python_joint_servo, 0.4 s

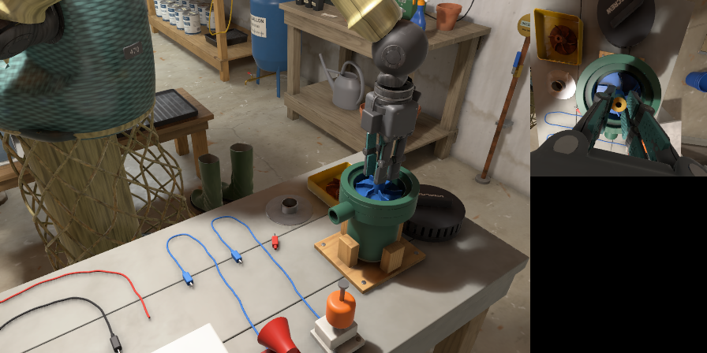R joints 132 -17 -1 87 17 -44 128, 830 -55 225, 1 0 -100, 79 -62 0, 21. Torso joints 701. Camera 955 -754 688, -39 72 -57, 89 46 -3
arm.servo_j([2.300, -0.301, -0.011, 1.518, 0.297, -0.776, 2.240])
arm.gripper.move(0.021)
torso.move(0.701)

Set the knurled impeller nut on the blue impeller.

arm.servo_j([2.297, -0.301, -0.011, 1.516, 0.292, -0.777, 2.570])
arm.gripper.move(0.001)
